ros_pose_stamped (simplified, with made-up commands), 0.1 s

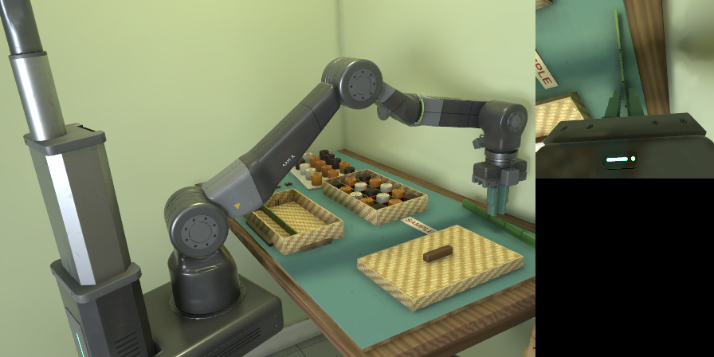R 691 -332 53, 0 0 -100, 89 -46 0, 14. Base. Camera -353 -773 554, 59 74 -34, 75 -65 -10
pose: {position: {x: 0.6906, y: -0.3320, z: 0.0527}, orientation: {x: -0.853, y: -0.522, z: 0.001, w: 0.002}}
gripper: {position: 0.0141}
base: {forward: 0.0000, left: 0.0000, turn_left: 0.000}

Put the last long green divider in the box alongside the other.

pose: {position: {x: 0.6905, y: -0.3318, z: 0.0486}, orientation: {x: -0.853, y: -0.522, z: 0.001, w: 0.002}}
base: {forward: -0.0001, left: 0.0000, turn_left: 0.000}
